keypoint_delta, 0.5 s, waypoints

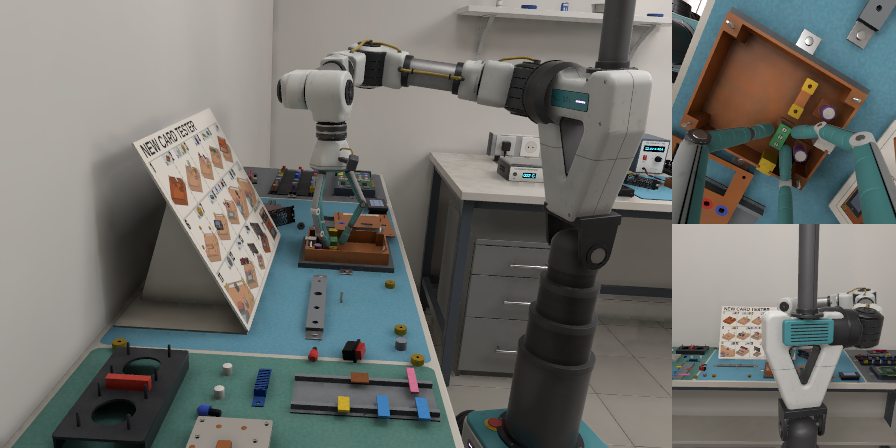R 12 372 1054, 6 100 -1, -100 6 2, 21, tips 0 -20 200, 13 9 198, -12 9 199. Base. Camera 398, 2 31 95, 100 -6 0

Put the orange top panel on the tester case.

R499491500507500499494501500t500500500i504501501m495502500 B500500500
